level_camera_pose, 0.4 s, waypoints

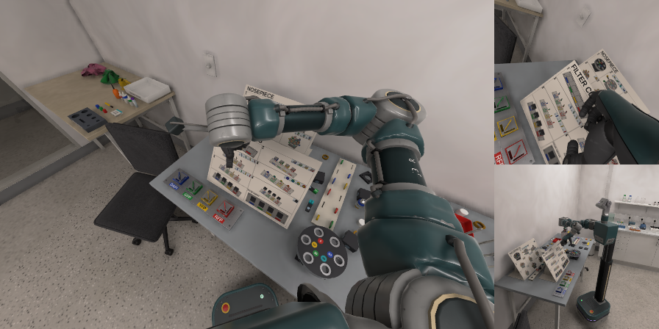R -47 367 329, -2 100 -1, 3 1 100, 25, tips 16 19 107, 16 75 107, 6 43 74, -10 40 66, -21 39 59. Base. Head -14 51. Camera 679, 0 78 63, 100 0 0
R488592332498600499503501600025t500500500i500500500m500500500r500500500l500500500 B500500500 E500500

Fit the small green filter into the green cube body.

R519587354498600499513501599026m500500499l500500499
